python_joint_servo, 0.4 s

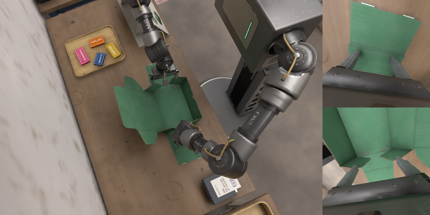R joints 76 7 -112 99 -69 -18 94, 411 -61 103, 3 0 -100, 100 -4 3, 109. L joints 65 35 -111 95 -53 -22 54, 417 249 15, 0 -4 -100, 100 -4 0, 88. Torso joints 868. Base. Camera 557 524 1325, -6 -35 -94, -94 34 -6
right.servo_j([1.335, 0.116, -1.957, 1.736, -1.200, -0.322, 1.649])
right.gripper.move(0.109)
left.servo_j([1.135, 0.608, -1.946, 1.666, -0.928, -0.379, 0.946])
left.gripper.move(0.088)
torso.move(0.868)
base.move(0.000, 0.000, 0.000)

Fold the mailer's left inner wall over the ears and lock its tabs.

right.servo_j([1.306, 0.100, -1.971, 1.699, -1.179, -0.339, 1.627])
right.gripper.move(0.047)
left.servo_j([1.118, 0.602, -1.950, 1.629, -0.902, -0.364, 0.913])
torso.move(0.866)
